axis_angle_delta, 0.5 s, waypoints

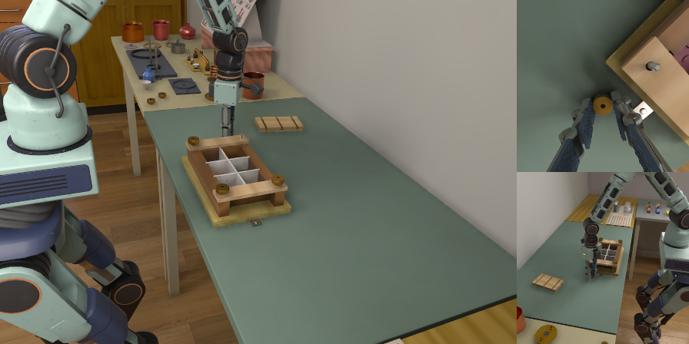R 454 188 26, 0 0 -100, -50 -86 0, 26. Base. Camera 98 -815 564, 36 78 -51, 92 -38 6

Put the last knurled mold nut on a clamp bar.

position: 0.1 -0.1 1.6; rotation: 0.00 0.00 1.00 5.5; gripper: 0.0
base: 0.0 0.0 0.0
